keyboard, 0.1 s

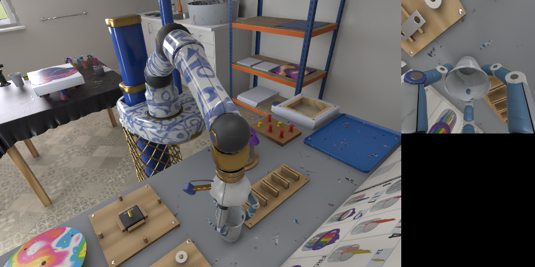R 35 500 357, -1 100 0, 44 1 90, 58, tips 0 -38 146, 30 18 146, -32 20 147. Camera 570, -4 56 82, 100 7 0

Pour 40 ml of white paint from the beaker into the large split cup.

> f1 x12 thumb 0 -3 0 index 6 2 2 middle -7 3 2
